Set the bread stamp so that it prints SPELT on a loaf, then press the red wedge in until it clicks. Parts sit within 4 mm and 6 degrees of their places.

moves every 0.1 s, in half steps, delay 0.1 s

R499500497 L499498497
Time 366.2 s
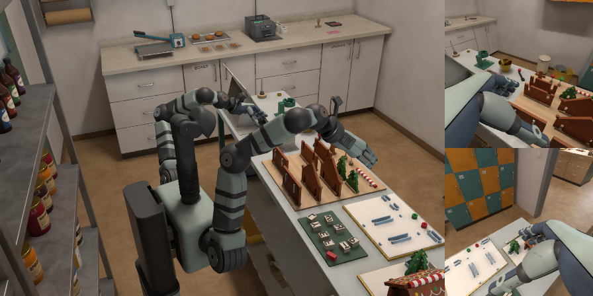C532 R589658491540575554567516428081t513490603i518589604m503590605r489590602e498655485 L527689606567566466461493408080t513510603i518411604m503411605r489410602e428680612

R499496497 L499496497
R498488496e502490501 L499488497e502490501
R498478496e501478503 L498476496e502478501
R498468496e501468503 L498466496e500466500
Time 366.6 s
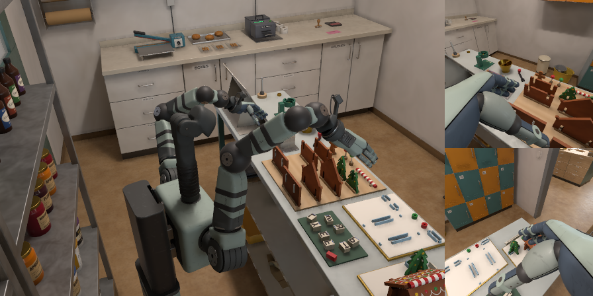C532 R589655491539575553567516428081t513490603i518589604m503590605r489590602e498652484 L527687606567566466461492408080t513510603i518411604m503411605r489410602e428678612

R499460497e504460498 L498460496e501460498
R499450497e506456490 L499450497e504456498
R500450496e505456487 L499448497e504454498
R499456495e503458495 L500456496e501458498
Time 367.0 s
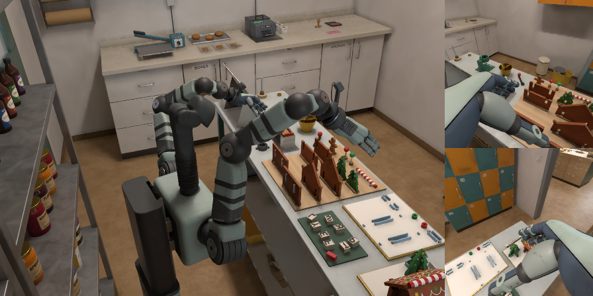C532 R589645491539575553567516428081t513490603i518589604m503590605r489590602e499643483 L527676606567566466461492408080t513510603i518411604m503411605r489410602e428668611

R498458496e502460501 L499458497e502460501
R498460499e501460503 L499458497e502460501
R499458497e502460501 L498458499e500458500
R498458496e503460499 L498458496e500458500
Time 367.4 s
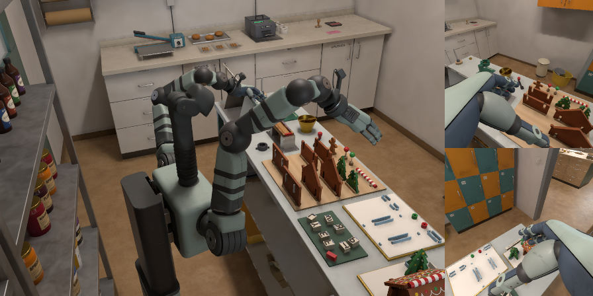C532 R589635491539575553567516428081t513490603i518589604m503590605r489590602e499633483 L527667606567566466461492408080t513510603i518411604m503411605r489410602e428659611

R498462496e501462503 L499460495e502462501
R499460495e502462501 L499458495e502460501
R500458496e503460499 L499458497e502460501
R499458497e503460499 L498458499e502458501
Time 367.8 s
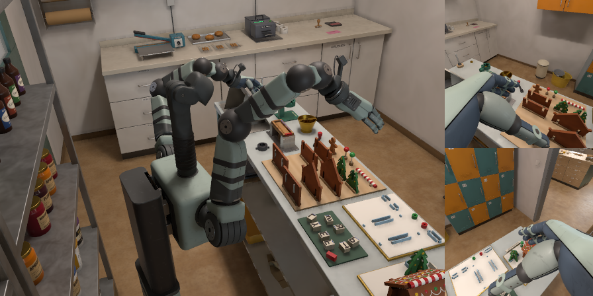C532 R589626491540575553567516428081t513490603i518589604m503590605r489590602e499625482 L527658606567566466461492408080t513510603i518411604m503411605r489410602e428650611

R498460496e502460501 L499458497e500460500
R498462496e501462503 L498460496e500462500
R499460497e502460501 L498458496e502460501
R499460497e502460501 L499460497e502460501
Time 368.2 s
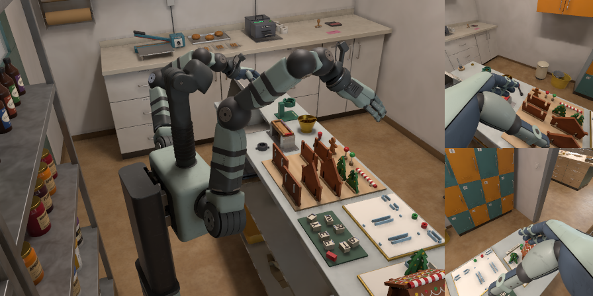C532 R589618491539575553567516428081t513490603i518589604m503590605r489590602e499615483 L527649606567566466461492408080t513510603i518411604m503411605r489410602e428641611

R498460496e502460501 L499460497e502460501
R498460496e501460503 L499460497e502460501
R498464496e500462507 L498462496e501462503
R499470497e498464515 L498470496e500466504
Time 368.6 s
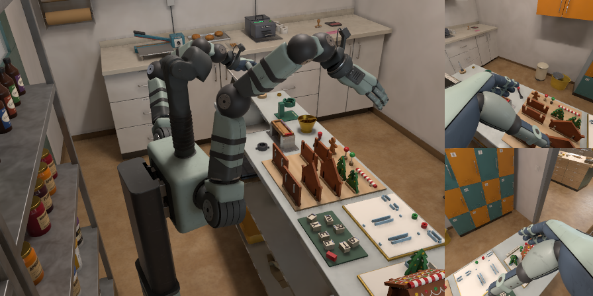C532 R589609491540575554567516428081t513490603i518589604m503590605r489590602e499607483 L527640606567566466461492408080t513510603i518411604m503411605r489410602e428632612

R499482497e498476511 L499480497e501476503
R498492496e501492503
hold
R500498496
